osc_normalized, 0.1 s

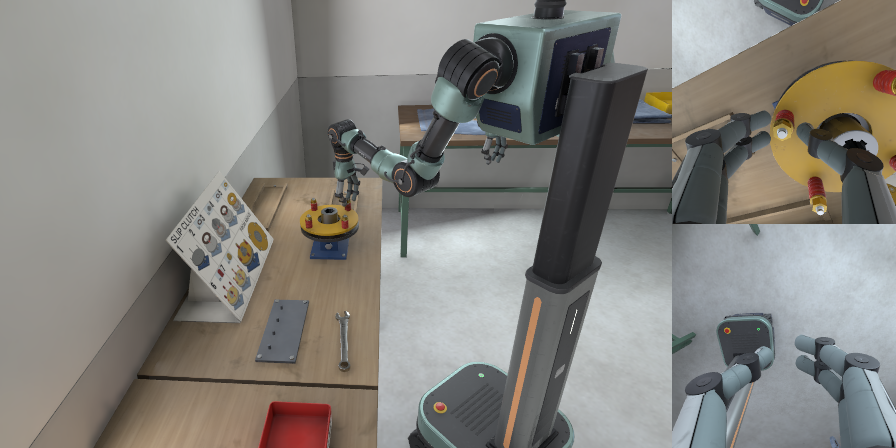R 362 -322 1040, 0 0 -100, 0 -100 0, 22, tips 0 -20 145, 12 19 146, -12 19 147. L 533 214 996, 1 -6 -100, -36 93 -6, 25, tips 0 21 146, 12 -21 146, -12 -21 147. Base. Camera -561 1053 1699, 70 -51 -50, -60 -80 -4

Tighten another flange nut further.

[0.000, 0.000, 0.000, 0.000, 0.000, 0.000, 0.65, 0.000, 0.000, 0.000, 0.000, 0.000, 0.000, 0.000, 0.000, 0.000, 0.000, 0.000, 0.000, 0.000, 0.000, 0.000, 0.73, 0.000, -0.013, 0.000, 0.000, 0.009, 0.000, 0.000, 0.015, 0.000, 0.000, 0.000, 0.000]
